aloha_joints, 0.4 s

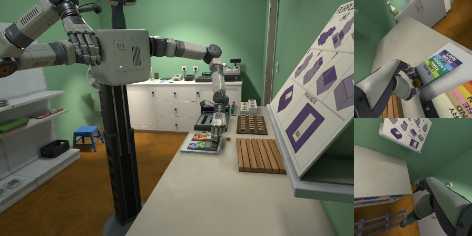R joints 73 72 -36 124 -101 99 -136, 457 -326 524, 0 0 -100, 100 0 0, 96, tips 15 -12 123, 21 106 124, 4 106 125, -13 107 122, -28 104 102. L joints 68 67 -117 97 -60 13 118, 429 309 64, -1 0 -100, -56 83 0, 30, tips 16 -24 124, 23 -69 125, 7 -70 125, -10 -40 66, -22 -39 59. Torso joints 915. Base. Camera 1233 -605 559, -74 60 -29, 64 77 -5
[1.184, 1.175, -2.048, 1.690, -1.043, 0.234, 2.065, 0.31, 0.016, -0.024, 0.124, 0.023, -0.069, 0.125, 0.007, -0.070, 0.125, -0.010, -0.040, 0.066, -0.022, -0.039, 0.059, 1.272, 1.261, -0.633, 2.164, -1.771, 1.722, -2.380, 1.00, 0.015, -0.012, 0.123, 0.021, 0.106, 0.124, 0.004, 0.106, 0.125, -0.013, 0.107, 0.122, -0.028, 0.104, 0.102, 0.915, 0.000, 0.000, 0.000]

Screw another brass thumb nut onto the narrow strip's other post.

[1.456, 1.090, -2.448, 1.744, -1.153, -0.016, 2.410, 0.30, 0.015, -0.025, 0.124, 0.023, -0.068, 0.125, 0.007, -0.070, 0.125, -0.010, -0.040, 0.066, -0.021, -0.039, 0.059, 1.271, 1.261, -0.634, 2.162, -1.772, 1.721, -2.381, 1.00, 0.015, -0.012, 0.123, 0.021, 0.106, 0.124, 0.004, 0.106, 0.125, -0.013, 0.107, 0.122, -0.028, 0.104, 0.102, 0.915, 0.000, 0.000, 0.000]
